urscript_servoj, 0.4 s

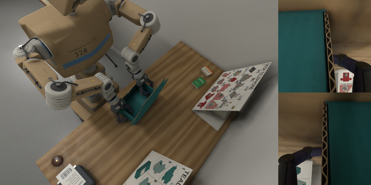R joints 103 12 -116 103 -62 -35 87, 511 -122 853, 64 4 -76, -4 100 2, 4, tips 0 -9 129, 0 12 129. L joints 105 0 -117 98 -71 -31 102, 498 99 852, 64 5 -77, -6 100 1, 5, tips 0 11 129, 0 -10 128. Torso joints 428. Base. Camera 694 -359 1755, -24 40 -88, 76 64 8
servoj([1.8052, 0.2083, -2.0194, 1.7990, -1.0767, -0.6061, 1.5172]) # right
rq_move(246) # right
set_thumb([0.000, -0.009, 0.129]) # right
set_index([0.000, 0.012, 0.129]) # right
servoj([1.8244, 0.0076, -2.0346, 1.7109, -1.2332, -0.5326, 1.7761]) # left
rq_move(246) # left
set_thumb([0.000, 0.011, 0.129]) # left
set_index([0.000, -0.010, 0.128]) # left
set_torso([0.428])
set_base([0.000, 0.000, 0.0000])

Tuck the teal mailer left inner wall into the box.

servoj([1.7773, 0.1978, -2.0493, 1.8095, -1.0644, -0.6908, 1.5404]) # right
rq_move(255) # right
set_thumb([0.000, 0.007, 0.118]) # right
set_index([0.000, -0.012, 0.112]) # right
servoj([1.7978, -0.0113, -2.0680, 1.7178, -1.2307, -0.6023, 1.8101]) # left
rq_move(255) # left
set_thumb([0.000, 0.005, 0.126]) # left
set_index([0.000, -0.003, 0.125]) # left
set_torso([0.426])
